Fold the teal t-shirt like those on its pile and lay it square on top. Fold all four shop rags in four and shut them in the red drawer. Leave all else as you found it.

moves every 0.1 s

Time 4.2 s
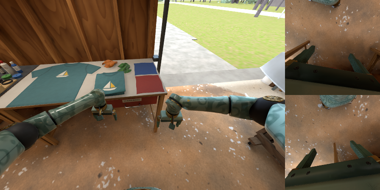C544 R538649326500600499400500497110e596566294 L438652341500600499400500498110e400583281 E499544

hold
E510498
E535494
E569488
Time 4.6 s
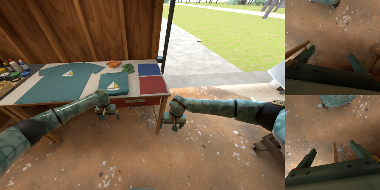C543 R545649323500600499400500504110e601566287 L446652345500600499400500505110e404583288 E503544

E601483
E619480
E620479
E602482
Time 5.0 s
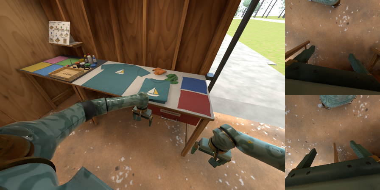C539 R583651291500600499413500549110e617568234 L505654355499600500413500550110e442585324 E530539

E569488
hold
hold
hold
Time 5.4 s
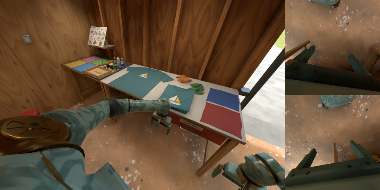C537 R594652275500600499423500564110e616569212 L528655352499600500424500564110e460586332 E540537

hold
hold
hold
R507487488 L488486496
R515475477 L476472492
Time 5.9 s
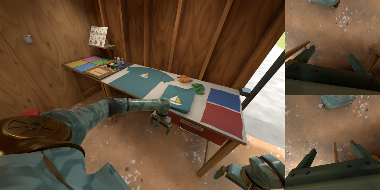C537 R596649271500600499423500564110e617568210 L525652351499600500424499565110e458585333 E540537

R518468470 L470465490
R518469470 L470466489
R518470471 L471466489
R518470471500500500500 L470466490
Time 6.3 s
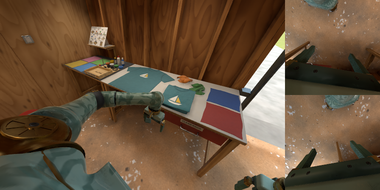C537 R603636260500600500423500564110e622559196 L513637347500600500424500565110e444578336 E540537

R518469470 L470466490500500500500
R518469470 L470466489
R518470471 L470466489
R517472473 L472468490
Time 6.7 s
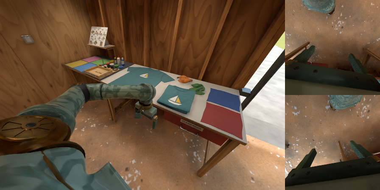C537 R611623248500600500423500564110e623551180 L501624343500600501424500565110e431569337 E540537

R511482483 L482480493
R504493493 L493492497
hold
L500500501
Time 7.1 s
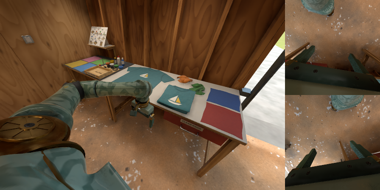C537 R613620245500600500423500564110e622549175 L498620341500600500424500565110e426565336 E540537

hold
B501503500
B502508501
B503514501
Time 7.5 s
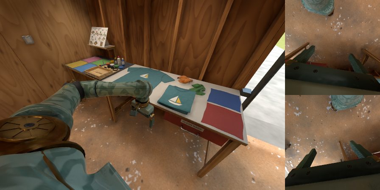C537 R613620245500600500423500564110e622549176 L498620342500600500424499565110e426565337 E540537

B504520502
B506527502
B507533503
B508538503
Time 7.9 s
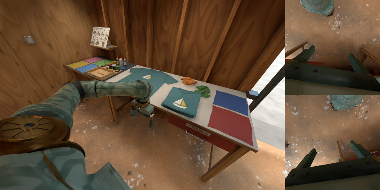C537 R613620245500600500423500564110e623549174 L498620342500600500424500565110e427565335 E540537

B509542504
B510547504
B511552504
B512556504
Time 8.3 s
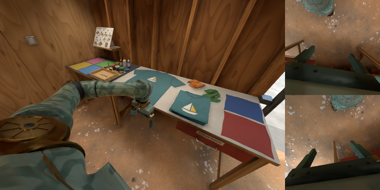C537 R613620245500600500423500564110e622549176 L498620342500600500424500565110e426565337 E540537

B513560505
B513563506
B513566506
B514568506
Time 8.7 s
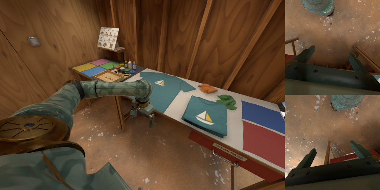C537 R613620245500600500423500564110e625549172 L498620342500600500424500565110e428565334 E540537

B515570506
B515572506
B515573506
B516573506
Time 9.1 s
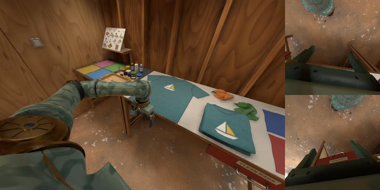C537 R613620245500600500423500564110e625549172 L498620341500600500424500565110e429565334 E540537

B516572506
B515571506
B515570506
B515569506
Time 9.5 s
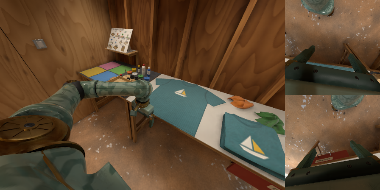C537 R613620245500600500423500564110e625549172 L498620342500600500424500565110e429565334 E540537

B514567505
B513564505
B513560505
B512557505
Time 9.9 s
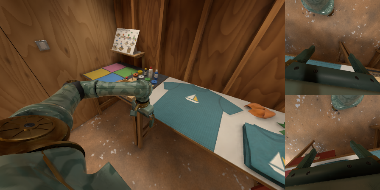C537 R613620245500600500423500564110e625549172 L498620341500600500424500565110e428565334 E540537

B511553504
B510548504
B509543504
B508538504
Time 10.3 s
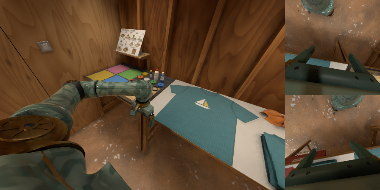C537 R613620245500600500423500564110e623549175 L498620341500600500424500565110e426565336 E540537

B507533503
B506527502
B504521501
B503515501
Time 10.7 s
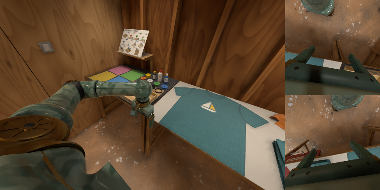C537 R613620245500600500423500564110e623549174 L498620341500600500424500565110e427565336 E540537

B502509501
hold
hold
hold
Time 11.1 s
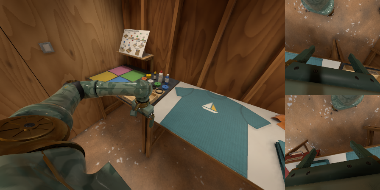C537 R613620245500600500423500564110e622549175 L498620342500600500424500565110e426565337 E540537

hold
hold
hold
hold
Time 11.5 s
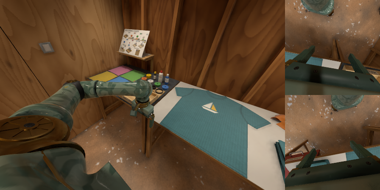C537 R613620245500600500423500564110e623549175 L498620341500600500424500565110e426565336 E540537

E499500
E488508
E462527
E428552
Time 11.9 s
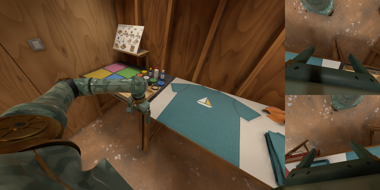C540 R611619254500600500419500558110e626547185 L489619341500600500419500558110e418564331 E536540

E398573
E381585
E384583
E405568
